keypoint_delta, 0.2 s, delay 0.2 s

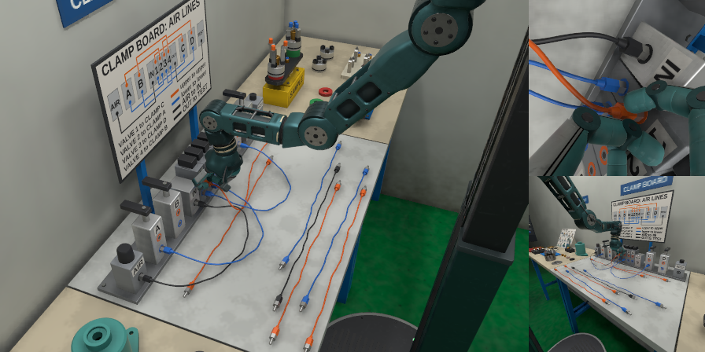R -149 895 1034, -40 90 16, -83 -43 35, 24, tips 0 30 105, 14 8 136, -13 7 136. Base. Camera 973, 0 64 77, 100 0 0

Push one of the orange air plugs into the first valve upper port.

R517485500497498509493490515t500498501i501501500m498501500 B500500500
